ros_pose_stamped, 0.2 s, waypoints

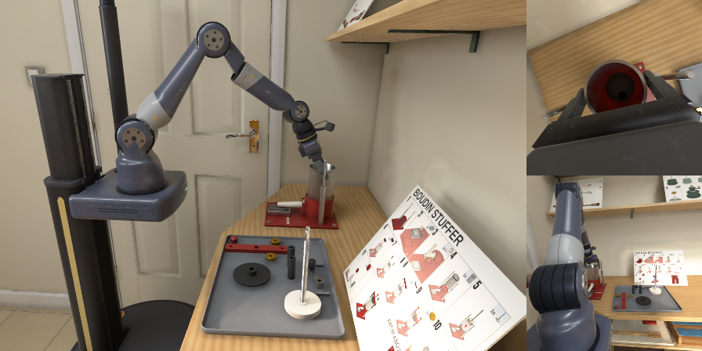R 655 113 176, 47 -2 -88, -4 -100 0, 103. Base. Camera 507 -1006 546, -5 94 -33, 100 6 2
pose: {position: {x: 0.6546, y: 0.1135, z: 0.1758}, orientation: {x: 0.970, y: -0.019, z: 0.241, w: 0.005}}
gripper: {position: 0.1029}
base: {forward: 0.0000, left: 0.0000, turn_left: 0.000}

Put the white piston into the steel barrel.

pose: {position: {x: 0.6504, y: 0.1133, z: 0.1827}, orientation: {x: 0.970, y: -0.019, z: 0.242, w: 0.005}}
gripper: {position: 0.1099}
base: {forward: -0.0002, left: 0.0000, turn_left: 0.000}
